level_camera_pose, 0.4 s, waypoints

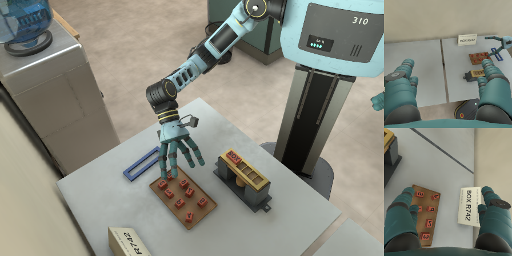R -63 694 459, 25 61 -75, -53 -56 -63, 112, tips 19 -66 131, 19 66 131, -19 66 131, -19 -66 131. L 368 410 350, -69 61 -40, -51 -1 86, 112, tips 19 66 131, 19 -66 131, -19 -66 131, -19 66 131. Base. Camera 882, -4 75 66, 100 6 0
R484674365525561425447444437112t500500500i500500500m500500500r500500500 L592603337431561460449499586112t500500500i500500500m500500500r500500500 B500500500

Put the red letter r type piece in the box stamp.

R483676375529568433413489452112
